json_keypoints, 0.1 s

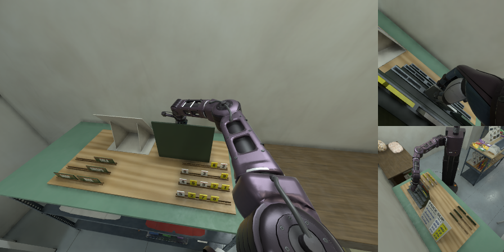R 620 -344 185, -14 21 -97, 70 -67 -25, 0, tips 13 33 104, 20 45 105, 5 45 105, -9 36 47, -18 35 43. Base. Camera 121 -54 683, 63 -46 -63, -59 -81 0
{"arm": {"points": [636.9, -369.3, 300.7, 613.2, -337.4, 187.0, 627.2, -351.0, 182.1], "thumb": [12.5, 32.6, 104.3], "index": [20.1, 45.4, 105.2], "middle": [4.9, 45.2, 105.0], "ring": [-8.7, 35.7, 47.2], "little": [-18.3, 34.8, 43.2]}, "base": [0.0, 0.0, 0.000]}

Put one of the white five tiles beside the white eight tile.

{"arm": {"points": [632.9, -365.5, 297.8, 609.3, -333.7, 184.0, 623.2, -347.2, 179.1], "thumb": [13.3, 39.7, 101.8], "index": [18.5, 41.3, 103.3], "middle": [4.7, 40.8, 102.9], "ring": [-8.8, 35.9, 47.1], "little": [-17.9, 34.6, 43.7]}, "base": [0.1, 0.1, 0.000]}
